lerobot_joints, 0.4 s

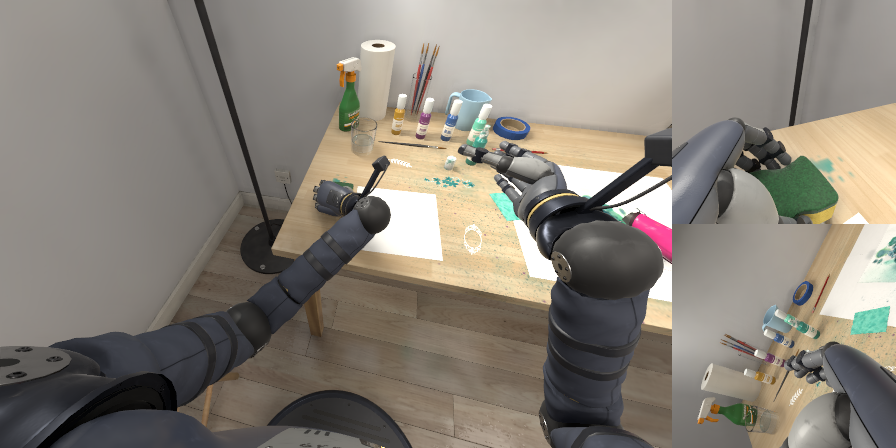R joints 25 18 -16 142 7 -86 124, 522 -132 280, 70 71 -7, 66 -68 -32, 96, tips 15 -12 123, 21 106 124, 4 106 125, -13 107 122, -28 104 102. L joints 29 0 -36 90 -43 -95 118, 633 129 28, 70 0 -72, -14 -98 -14, 51, tips 16 -12 125, 21 -79 126, 4 -77 126, -13 -74 122, -27 -74 109. Torso joints 572. Camera 124 17 528, 62 14 -77, 23 -97 0
{"right_j1.pos": 24.9, "right_j2.pos": 17.8, "right_j3.pos": -15.9, "right_j4.pos": 142.4, "right_j5.pos": 6.9, "right_j6.pos": -86.1, "right_j7.pos": 124.0, "right_grip.pos": 100, "right_thumb_x.pos": 14.9, "right_thumb_y.pos": -12.0, "right_thumb_z.pos": 123.1, "right_index_x.pos": 21.1, "right_index_y.pos": 105.6, "right_index_z.pos": 124.2, "right_middle_x.pos": 3.9, "right_middle_y.pos": 106.3, "right_middle_z.pos": 125.3, "right_ring_x.pos": -12.6, "right_ring_y.pos": 106.7, "right_ring_z.pos": 121.6, "right_little_x.pos": -28.2, "right_little_y.pos": 104.3, "right_little_z.pos": 102.2, "left_j1.pos": 28.6, "left_j2.pos": -0.4, "left_j3.pos": -36.0, "left_j4.pos": 89.7, "left_j5.pos": -42.7, "left_j6.pos": -94.7, "left_j7.pos": 118.2, "left_grip.pos": 53, "left_thumb_x.pos": 16.2, "left_thumb_y.pos": -11.7, "left_thumb_z.pos": 124.9, "left_index_x.pos": 21.1, "left_index_y.pos": -79.0, "left_index_z.pos": 125.5, "left_middle_x.pos": 4.3, "left_middle_y.pos": -77.0, "left_middle_z.pos": 125.5, "left_ring_x.pos": -12.7, "left_ring_y.pos": -73.6, "left_ring_z.pos": 121.9, "left_little_x.pos": -27.3, "left_little_y.pos": -74.0, "left_little_z.pos": 109.2, "t1.pos": 572.0}

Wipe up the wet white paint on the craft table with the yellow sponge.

{"right_j1.pos": 25.2, "right_j2.pos": 17.7, "right_j3.pos": -15.9, "right_j4.pos": 142.4, "right_j5.pos": 6.9, "right_j6.pos": -86.4, "right_j7.pos": 124.0, "right_grip.pos": 100, "right_thumb_x.pos": 14.9, "right_thumb_y.pos": -12.0, "right_thumb_z.pos": 123.1, "right_index_x.pos": 21.1, "right_index_y.pos": 105.6, "right_index_z.pos": 124.3, "right_middle_x.pos": 3.9, "right_middle_y.pos": 106.3, "right_middle_z.pos": 125.3, "right_ring_x.pos": -12.6, "right_ring_y.pos": 106.7, "right_ring_z.pos": 121.6, "right_little_x.pos": -28.2, "right_little_y.pos": 104.3, "right_little_z.pos": 102.2, "left_j1.pos": 34.0, "left_j2.pos": -1.1, "left_j3.pos": -37.0, "left_j4.pos": 85.0, "left_j5.pos": -39.8, "left_j6.pos": -95.6, "left_j7.pos": 118.9, "left_grip.pos": 37, "left_thumb_x.pos": 14.7, "left_thumb_y.pos": -15.5, "left_thumb_z.pos": 124.8, "left_index_x.pos": 21.0, "left_index_y.pos": -77.4, "left_index_z.pos": 125.5, "left_middle_x.pos": 4.3, "left_middle_y.pos": -76.2, "left_middle_z.pos": 124.8, "left_ring_x.pos": -12.5, "left_ring_y.pos": -71.2, "left_ring_z.pos": 121.1, "left_little_x.pos": -27.2, "left_little_y.pos": -74.4, "left_little_z.pos": 109.2, "t1.pos": 570.9}
